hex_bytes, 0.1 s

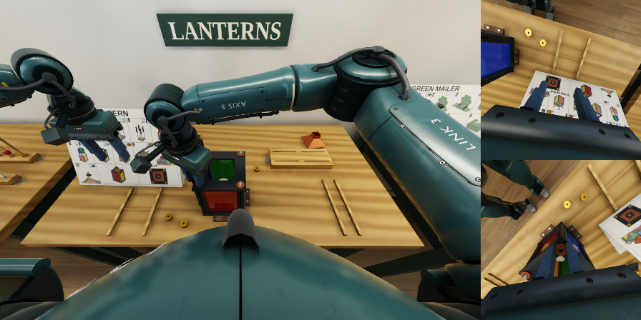R -120 352 242, 0 100 0, -86 0 50, 22. L -340 314 293, -1 100 -2, -100 -1 -1, 52. Base. Head 0 49. Camera 565, 0 75 66, 100 0 0

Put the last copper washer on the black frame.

8047FF81B800800800FE680080080080080080086F800800800800800
